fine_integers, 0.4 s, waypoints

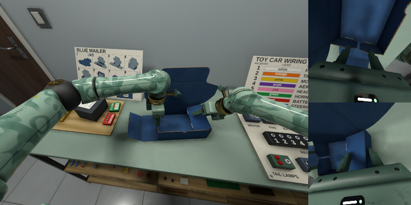R 549 -164 876, 34 40 -85, 32 -90 -29, 53. L 489 45 883, 0 0 -100, -98 -20 0, 55. Base. Head 8 46. Camera 167 11 1320, 69 10 -72, 14 -99 0
54890,-16437,87566,-26946,-3662,-5801,5344,48887,4450,88318,24349,-19841,38,5514,0,0,0,1427,7978

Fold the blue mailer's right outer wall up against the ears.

54652,-16749,85762,-28571,-3304,-6352,3686,48835,4524,87347,24359,-19732,-70,5550,-7,-8,-4,1424,7978
